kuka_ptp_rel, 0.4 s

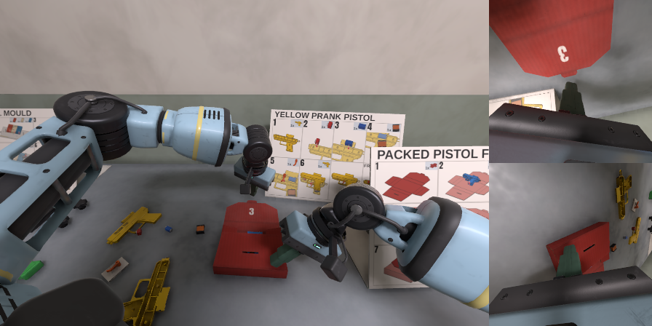R joints 117 15 -87 93 -70 66 -134, 443 87 844, -29 51 -81, -35 73 59, 0. L joints -39 145 64 91 89 -72 54, 619 235 844, 24 13 -96, 1 99 14, 0. Torso joints 308. Base. Camera 221 43 1230, 74 42 -53, 49 -87 0

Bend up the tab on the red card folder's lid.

R: PTP_REL {A1 0.02, A2 0.01, A3 0.00, A4 0.05, A5 -0.01, A6 -0.01, A7 0.04}
R: GRIP(0.1)
L: PTP_REL {A1 -1.98, A2 0.59, A3 -1.61, A4 -1.61, A5 -2.82, A6 3.23, A7 -1.87}
L: GRIP(0.5)
